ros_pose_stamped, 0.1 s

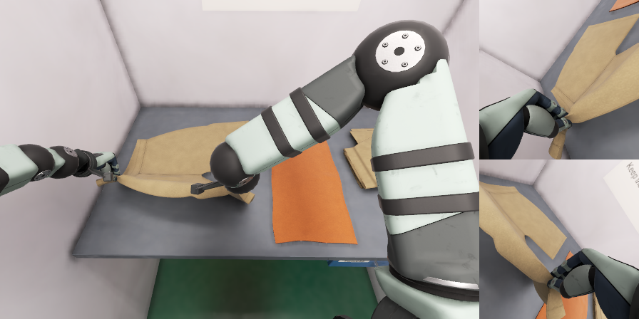R 465 -116 1023, 0 0 -100, 95 -31 0, 0, tips 12 32 104, 18 42 106, 4 43 105, -10 39 103. L 641 207 968, 1 0 -100, -95 32 -1, 0, tips 14 -31 105, 18 -43 106, 4 -41 104, -11 -38 102. Base. Head -17 49. Camera 129 -22 1524, 63 -20 -75, -29 -96 0
right_pose: {position: {x: 0.4654, y: -0.1160, z: 1.0225}, orientation: {x: 0.811, y: 0.585, z: 0.000, w: 0.002}}
right_gripper: {position: 0.0000}
right_thumb: {thumb_x: 0.0119, thumb_y: 0.0316, thumb_z: 0.1041}
right_index: {index_x: 0.0179, index_y: 0.0421, index_z: 0.1055}
right_middle: {middle_x: 0.0036, middle_y: 0.0426, middle_z: 0.1054}
right_ring: {ring_x: -0.0104, ring_y: 0.0388, ring_z: 0.1026}
left_pose: {position: {x: 0.6413, y: 0.2069, z: 0.9678}, orientation: {x: -0.583, y: 0.812, z: -0.002, w: 0.002}}
left_gripper: {position: 0.0000}
left_thumb: {thumb_x: 0.0137, thumb_y: -0.0313, thumb_z: 0.1045}
left_index: {index_x: 0.0181, index_y: -0.0427, index_z: 0.1057}
left_middle: {middle_x: 0.0035, middle_y: -0.0411, middle_z: 0.1045}
left_ring: {ring_x: -0.0106, ring_y: -0.0381, ring_z: 0.1019}
base: {forward: 0.0000, left: 0.0000, turn_left: 0.000}
head: {pan: -0.299, tilt: 0.850}

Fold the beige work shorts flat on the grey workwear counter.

right_pose: {position: {x: 0.4643, y: -0.1153, z: 1.0229}, orientation: {x: 0.811, y: 0.585, z: -0.002, w: 0.000}}
right_thumb: {thumb_x: 0.0187, thumb_y: 0.0716, thumb_z: 0.0782}
right_index: {index_x: 0.0148, index_y: 0.0165, index_z: 0.0903}
right_middle: {middle_x: 0.0047, middle_y: 0.0300, middle_z: 0.0983}
right_ring: {ring_x: -0.0104, ring_y: 0.0387, ring_z: 0.1026}
left_pose: {position: {x: 0.6403, y: 0.2078, z: 0.9683}, orientation: {x: -0.584, y: 0.812, z: -0.002, w: 0.002}}
left_thumb: {thumb_x: 0.0194, thumb_y: -0.0713, thumb_z: 0.0781}
left_index: {index_x: 0.0146, index_y: -0.0166, index_z: 0.0906}
left_middle: {middle_x: 0.0044, middle_y: -0.0303, middle_z: 0.0978}
left_ring: {ring_x: -0.0105, ring_y: -0.0387, ring_z: 0.1022}
base: {forward: 0.0160, left: -0.0048, turn_left: 0.000}
head: {pan: -0.301, tilt: 0.851}
